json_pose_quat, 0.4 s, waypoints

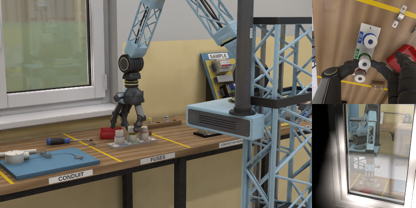R 529 198 77, 0 0 -100, 100 5 0, 28, tips 0 -25 175, 30 95 176, 0 26 177, -30 94 176. Camera -1004 1473 547, 72 -67 -18, -68 -73 0
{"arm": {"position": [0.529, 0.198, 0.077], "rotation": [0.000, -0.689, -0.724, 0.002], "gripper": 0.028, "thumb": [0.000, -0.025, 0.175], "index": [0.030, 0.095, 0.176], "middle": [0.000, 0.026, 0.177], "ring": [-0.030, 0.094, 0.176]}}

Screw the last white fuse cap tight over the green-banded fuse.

{"arm": {"position": [0.528, 0.201, 0.076], "rotation": [0.001, -0.912, -0.409, 0.006], "gripper": 0.013, "thumb": [0.000, -0.012, 0.170], "index": [0.030, 0.094, 0.176], "middle": [0.000, 0.006, 0.170], "ring": [-0.030, 0.095, 0.176]}}
